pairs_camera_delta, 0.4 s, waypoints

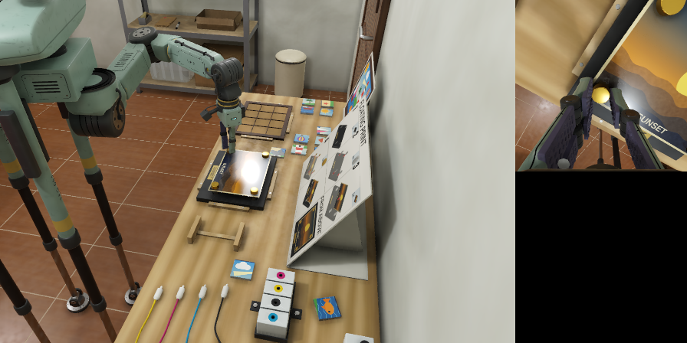R -87 -83 1220, -1 78 62, 39 58 -72, 20. Base. Camera 757, 1 -78 -62

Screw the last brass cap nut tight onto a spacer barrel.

position x=+1 y=+1 z=+0 rotation rx=-0.5 ry=+44.4 rz=+35.2 grip=-10 | base forward=-1 left=+0 turn_left=+0.0
